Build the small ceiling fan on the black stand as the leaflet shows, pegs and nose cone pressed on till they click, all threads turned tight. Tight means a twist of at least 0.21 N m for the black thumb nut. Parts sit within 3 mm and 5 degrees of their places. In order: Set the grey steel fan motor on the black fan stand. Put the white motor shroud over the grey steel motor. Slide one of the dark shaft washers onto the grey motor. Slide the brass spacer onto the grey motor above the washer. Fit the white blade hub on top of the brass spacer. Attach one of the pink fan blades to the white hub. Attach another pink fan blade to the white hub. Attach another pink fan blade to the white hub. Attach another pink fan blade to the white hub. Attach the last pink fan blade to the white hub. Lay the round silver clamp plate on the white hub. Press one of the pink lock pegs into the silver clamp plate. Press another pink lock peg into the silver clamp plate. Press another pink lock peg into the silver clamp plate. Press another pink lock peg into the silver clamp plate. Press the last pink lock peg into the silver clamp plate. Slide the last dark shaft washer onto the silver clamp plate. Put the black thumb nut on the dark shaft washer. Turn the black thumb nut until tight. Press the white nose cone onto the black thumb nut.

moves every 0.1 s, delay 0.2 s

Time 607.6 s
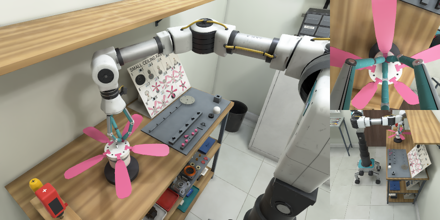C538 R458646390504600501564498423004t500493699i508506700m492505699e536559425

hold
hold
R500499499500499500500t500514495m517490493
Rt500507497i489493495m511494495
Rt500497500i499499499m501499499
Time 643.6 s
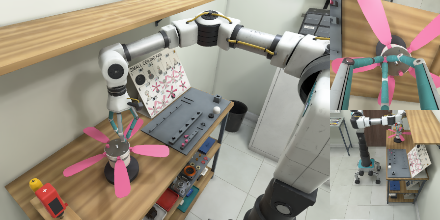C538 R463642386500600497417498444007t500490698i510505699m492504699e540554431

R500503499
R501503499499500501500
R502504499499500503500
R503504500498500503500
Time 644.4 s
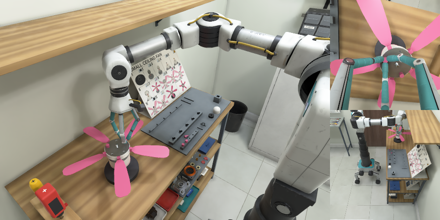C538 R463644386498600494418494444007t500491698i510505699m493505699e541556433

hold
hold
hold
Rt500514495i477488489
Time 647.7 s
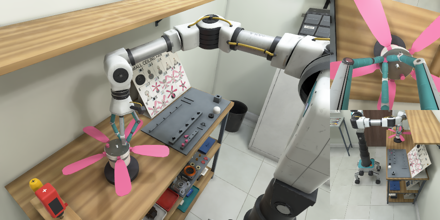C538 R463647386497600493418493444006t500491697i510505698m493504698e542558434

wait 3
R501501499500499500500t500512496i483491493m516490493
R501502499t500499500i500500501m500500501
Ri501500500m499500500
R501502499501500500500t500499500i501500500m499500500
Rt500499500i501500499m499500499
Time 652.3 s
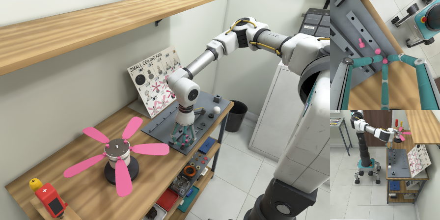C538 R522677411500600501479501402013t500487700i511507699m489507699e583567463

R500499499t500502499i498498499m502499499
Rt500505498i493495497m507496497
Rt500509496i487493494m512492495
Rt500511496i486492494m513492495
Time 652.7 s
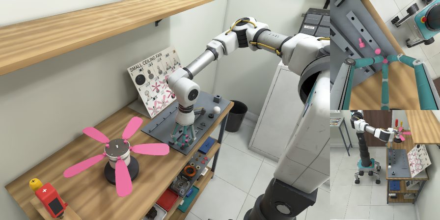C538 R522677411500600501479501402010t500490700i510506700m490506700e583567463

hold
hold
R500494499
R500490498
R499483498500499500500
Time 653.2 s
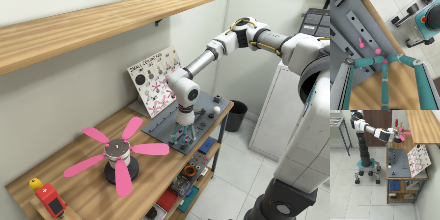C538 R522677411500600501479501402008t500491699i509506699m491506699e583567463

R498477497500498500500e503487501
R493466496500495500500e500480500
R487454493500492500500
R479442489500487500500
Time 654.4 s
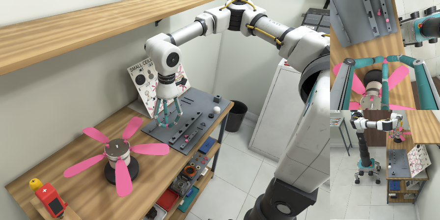C538 R500638400501600500517500401008t500491699i509506699m491506699e570548456

R428499457501479500500
R428499456500479500500
R428499457500479501500
R432501459500481501500
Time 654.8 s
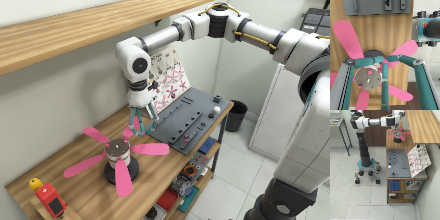C538 R478637387502600501539500408008t500491699i509506699m491506699e549550441

R439503464500483501500
R457510473500487501500
R475515484
R489513493
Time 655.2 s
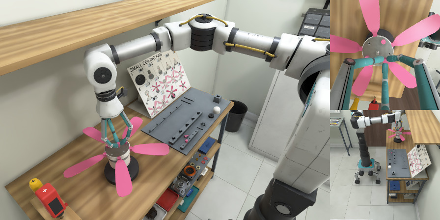C538 R457638374503600501557499418008t500491699i509506699m491506699e533554421

hold
hold
Ri486493494m513493494
hold
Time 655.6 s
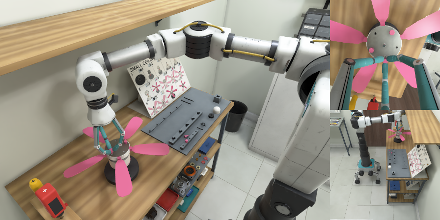C538 R452642372502600501561500421008t500491699i509506699m491506699e529558414

hold
R501500500t500514495i480489491m519490492
R501500500498500501500t500516494i478488490m521489491
R501501501m521488490
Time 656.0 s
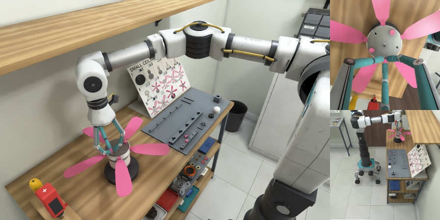C538 R452642372501600501561500421007t500491699i509506699m491506699e529558414

R501502500498500501500
R501503499i478487489
R501504498
R501504498501500500500
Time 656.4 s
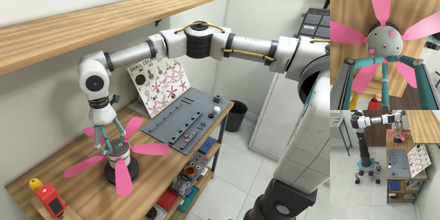C538 R452643372501600499561499421007t500491699i509506699m491506699e530558415

R500504497503500499500
R500504496504500499500
R499504496504500499500
R499505497503500499500
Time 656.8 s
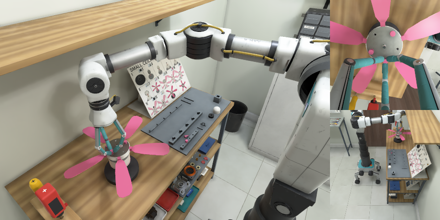C538 R452644372501600500561500421007t500491699i509506699m491505698e530559415

R500506498502500499500
R500499499500500500500
R501498499500500500500
hold
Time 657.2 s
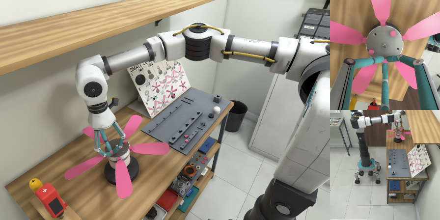C538 R452645372502600503561502421007t500491699i509505699m491505698e528559412

R501498498
hold
Ri478488490m522489491
Rt500517493i476487489m523488490
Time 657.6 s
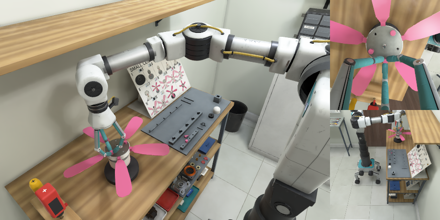C538 R452644372502600503561501421007t500491699i509505699m491505698e528559412

R500499498501500500500t500524489i468482483m531484484
Rm532483483
R500501498i467481482m533482482
R501503498i467480482
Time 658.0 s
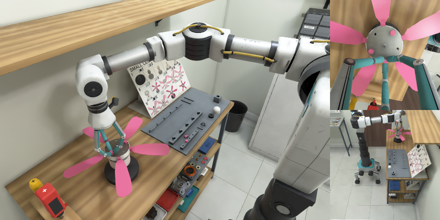C538 R452645372502600504561502421006t500492698i508506699m491506699e528559412

R501505498
R501507499
R500508499
R500509499
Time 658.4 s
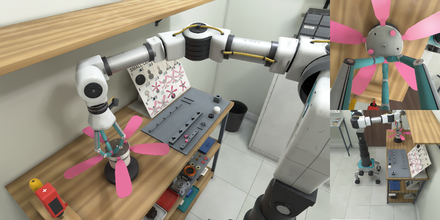C538 R452645372502600504561502421006t500492698i508506699m492506698e528559412

R500510499
R501511499
R501513499
R501514499
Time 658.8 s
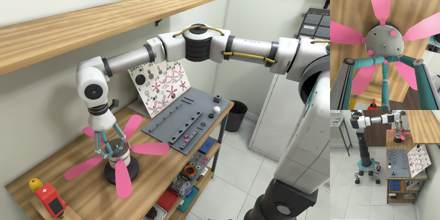C538 R452646372501600504561502421006t500492698i509506699m492506698e528559412

R500513499t500525489i468481483m531481483
R501515500
R499500499
R500500500
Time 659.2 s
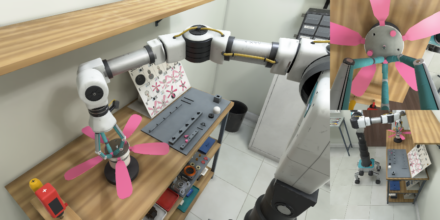C538 R452647371501600504561502421006t500492698i508505698m491505698e528560411

hold
hold
hold
hold
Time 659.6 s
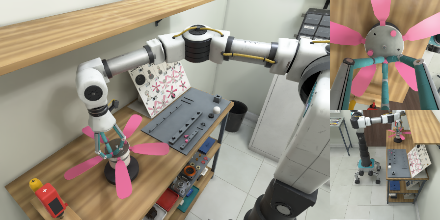C538 R452647372502600504561502421006t500492698i508506698m491505698e528560411

R500499499
hold
hold
hold
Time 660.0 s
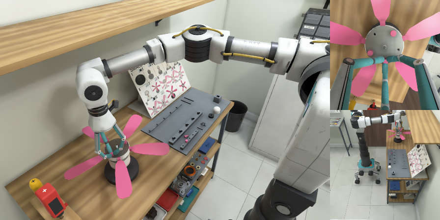C538 R452647372502600504561502421006t500492698i509506698m492505698e528560412

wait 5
R501500499500499500500t500514495i481489492m518490492
R501501499t500501500i498499500m502499500
Rt500499500i501500500m499500500
R500501499500500500500t500499500i501501500m499500500
Rt500499499i501501499m499501499
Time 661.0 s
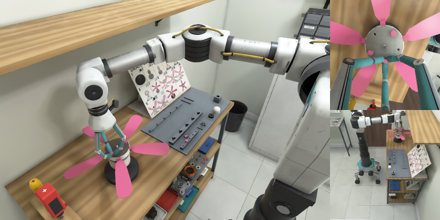C538 R452647372502600504562502421008t500491698i509506699m491506698e528560412

Rt500499500i501501500
Rt500499500m499501500
R501499498
R501492499i502501501
R505485501
R517481509500501500500
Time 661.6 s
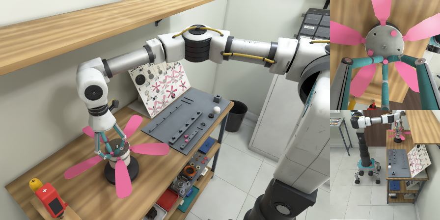C538 R452647372502600504562502421012t500488698i511507698m488507698e528560412

R533483519t500499500
R549489530t500497501i501500500m499500501
R561494538499501500500t500497501m498501501
R568497541t500497501i501500500
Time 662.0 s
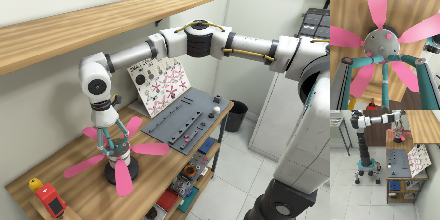C538 R456643374502600504561502421014t500488698i512508699m488507698e531557417

R570498542499501500500
R570499542499501500500m499500500
R570500541i501500500
R570500541499501499500
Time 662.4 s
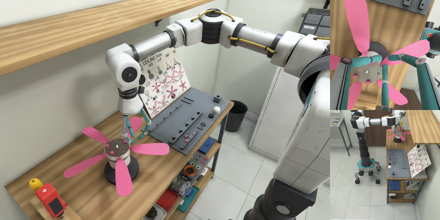C538 R475641387501600503561502420018t500484699i513508699m487508699e546553437

R568503539499501499500
R563516535e561506535
R556531530499501500500e554513529
R550547524e547521522
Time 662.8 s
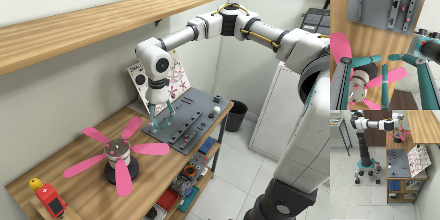C538 R497642401500600502560501420019t500484699i514508699m486508699e566552454

R544557520499501500500e540527517
R542560517
R538556517
R532546514
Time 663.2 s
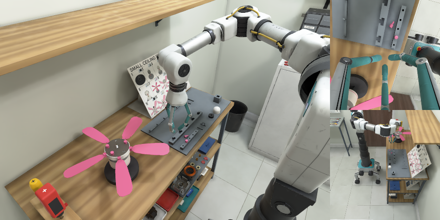C538 R515657411500600501559501419019t500484699i514508699m486508699e584559463

R525534511
R515519507500500500500
R508509503
hold
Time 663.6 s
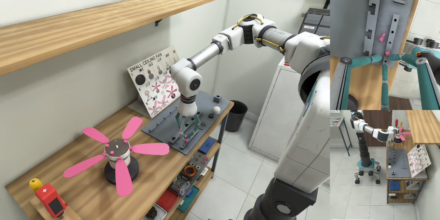C538 R525671416500600500559500419019t500484699i514508699m486508699e592566466

hold
hold
R500503498
R500507498
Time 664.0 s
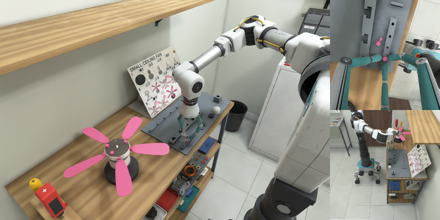C538 R526673417500600500559500419019t500484699i514508699m486508699e592566466

R500511498
R500511498
R500508498
hold
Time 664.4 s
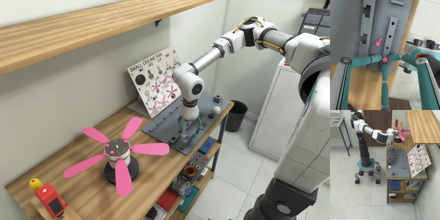C538 R527675417500600500559500419019t500484699i514508699m486508699e592567465

hold
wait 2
Rt500504500i496498500m504498500
hold
Rt500504500m504498500
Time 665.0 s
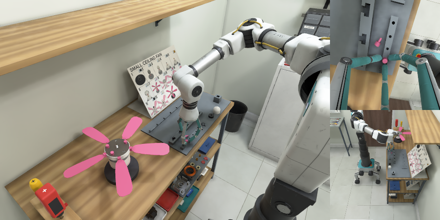C538 R526677417500600500559500419019t500484699i514508699m486508699e591568465

Rt500504500i497498500m504498500
Rt500504500i496498500m504498500
Rt500501499i498499499m502499499
Rt500505498i493496497m507496497
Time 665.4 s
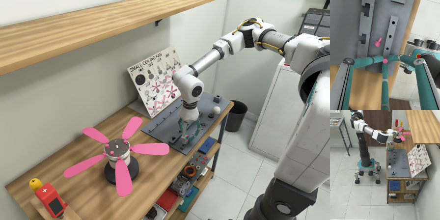C538 R526677417500600500559500419010t500489700i510506700m490506700e591568465

Rt500509496i488493495m512493494
Rt500510496i487493494m514492494
hold
Rt500509497
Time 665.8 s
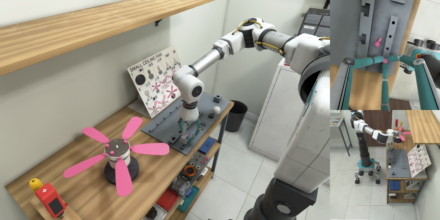C538 R526677417500600500559500419008t500490698i510505699m491505699e591568465

hold
hold
R500494499
R500490499
R500484499
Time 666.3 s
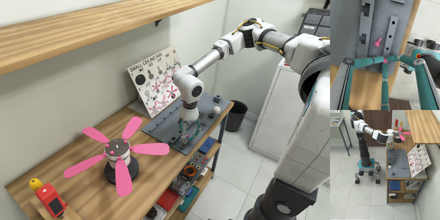C538 R526677417500600500559500419007t500490698i509506699m491505699e591568465

R498479498e502487501
R492469495500501500500
R484459491500503499500
R474447486500504499500
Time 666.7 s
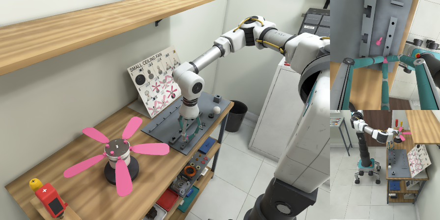C538 R526672417500600500559500419007t500490698i509506699m491505699e592566466

R467440482500505499500
R461435479500506500500
R458435478500506500500
R452443477500506500500e462474483
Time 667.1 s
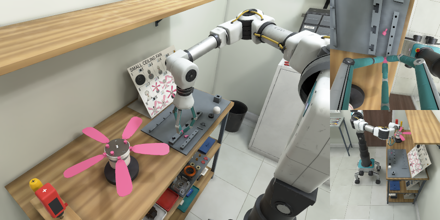C538 R517654412501600500554500416007t500490698i509506699m491505699e584557463

R445456477500506500500e455480478
R436473476500507500500e447488472
R430487475500507499500
R425494475500506500500
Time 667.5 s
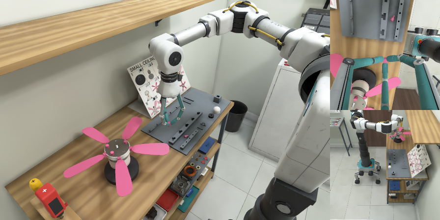C538 R500639405501600500548499412007t500490698i509506699m491505699e570550456

R423498474500506500500
R423499474500506501500
R423500474500506501500
R428501477500506501500
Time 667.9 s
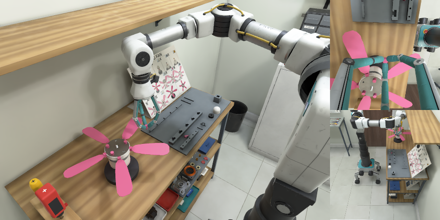C538 R476637397502600499542498409007t500490698i509506699m491505699e550552442

R436504479500506501500
R455510485
R473514491
R489513496
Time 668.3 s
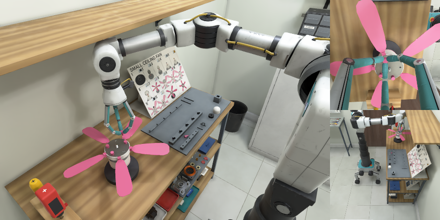C538 R457638391503600499537498407007t500490698i509506699m491505699e538555429

hold
hold
hold
hold
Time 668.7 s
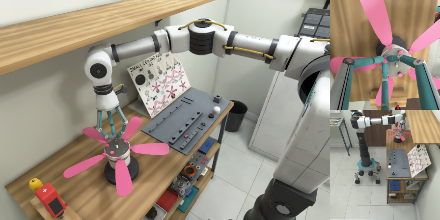C538 R452642389502600499536498407007t500490698i509506699m491505699e534558423

Rt500510497i485491494m516491493
R501500498499500501500t500514495i480488491m521488490
R501500498498500502500t500515495i479487491m522488490
R501502499t500515494i479488490
R501503499498500501500
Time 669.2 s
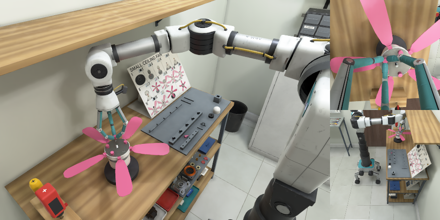C538 R452642389501600499536498407007t500490698i509505699m492505699e534558423

R501503499
R500503498
R500503499498500499500
R500504500497500499500
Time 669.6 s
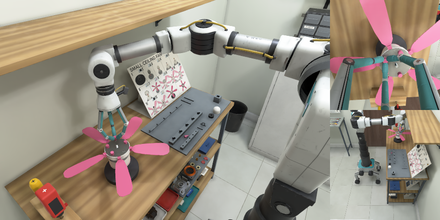C538 R452643389500600496536497407007t500491698i509505699m492505699e535559424

R500505501496500499500
R500506501497500499500
R500506501498500499500
R500499498500500500500
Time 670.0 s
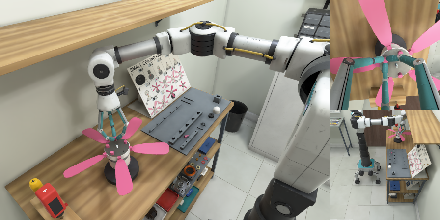C538 R452644389501600494536494407007t500491698i509505698m492505699e535561425

R500498498
hold
hold
hold
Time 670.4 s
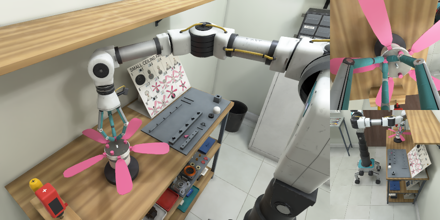C538 R452644389501600492536492407007t500491698i509505698m492505699e535561425

hold
Rt500516494i475486488m524486488
R501500499499500499500t500522491i468482483m531482483
Rt500523490m532481482
R500502499i467482482
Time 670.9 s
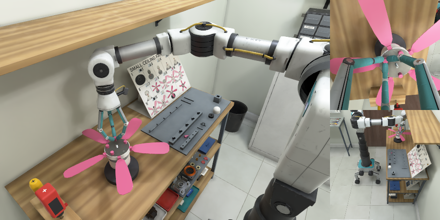C538 R452644389501600492536493407006t500491698i509505698m492505699e535561425

R500504499500500500500
R500506499
R501508499
R501509499
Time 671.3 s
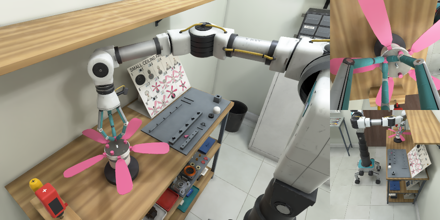C538 R452644390502600491535491407006t500492698i509506698m492505698e535562425

R501510499
R501510499
R501512499
R500513498
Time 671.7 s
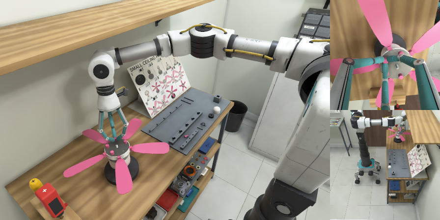C538 R452646390501600491535492407006t500492697i509506698m492505698e535562425

R500514498
R500516498t500524490i469481484
R500500499
hold
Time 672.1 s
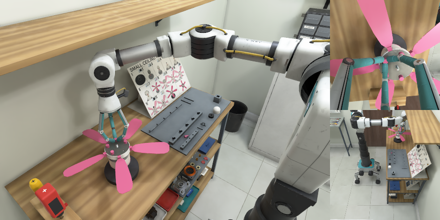C538 R452647390501600491535492407006t500491697i509505698m492504698e535563424

hold
hold
hold
hold
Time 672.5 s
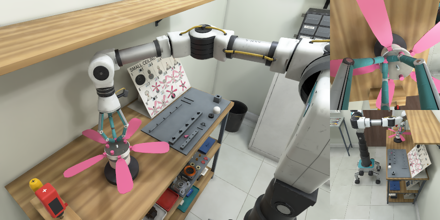C538 R452647389502600491536491407006t500491697i509505698m492505698e535563424

R500499499
hold
hold
hold
hold
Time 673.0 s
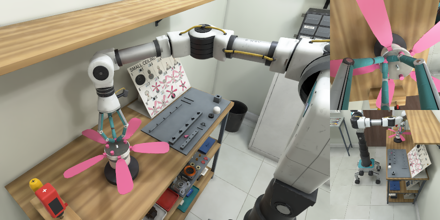C538 R452647389502600491536491407006t500491697i509505698m492505698e535563424

hold
R500499499
hold
Ri468482483
R501500499t500513495i481489492m518489492
R501501499500499500500t500501500i498499500m502499500
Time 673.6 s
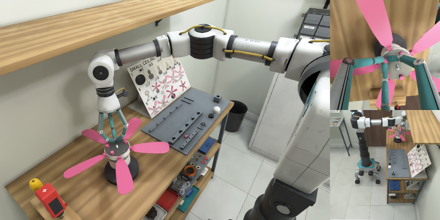C538 R452647389502600492535492407006t500491697i509505698m492505698e535563424

Rt500499500i501500500m499500500
R501502499t500499500i501500500m499500500
Rt500498499i501500499m499500499
R501501499t500498500i502501500m499501500
Rt500498500m499501500
